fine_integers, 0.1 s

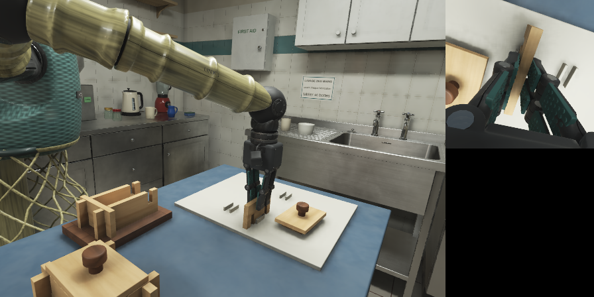R 752 -580 67, 0 0 -100, -65 76 0, 14. Base. Camera 524 -1144 349, 22 94 -25, 98 -21 4
75227,-57958,6675,10857,-29463,27,1401,0,0,0

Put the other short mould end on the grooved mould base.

75210,-57953,6704,10855,-29476,49,0,5,2,3
